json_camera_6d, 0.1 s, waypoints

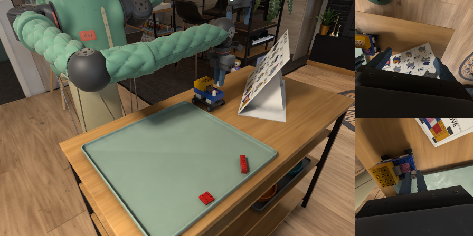R 173 -150 986, 3 83 55, 63 42 -66, 15. L 291 -457 1140, 3 83 55, 82 -34 47, 110. Base. Camera 558, -3 -83 -55
{"right": {"position": [0.173, -0.150, 0.986], "rotation": [0.776, -0.368, 0.512, 0.630, 0.416, -0.656], "gripper": 0.015}, "left": {"position": [0.291, -0.457, 1.140], "rotation": [-0.574, -0.439, 0.691, 0.818, -0.338, 0.465], "gripper": 0.110}, "base": [0.000, 0.000, 0.000]}

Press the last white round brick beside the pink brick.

{"right": {"position": [0.193, -0.143, 1.015], "rotation": [0.773, -0.373, 0.512, 0.633, 0.411, -0.656], "gripper": 0.000}, "left": {"position": [0.291, -0.456, 1.140], "rotation": [-0.574, -0.438, 0.692, 0.818, -0.338, 0.465], "gripper": 0.110}, "base": [0.000, 0.000, 0.000]}
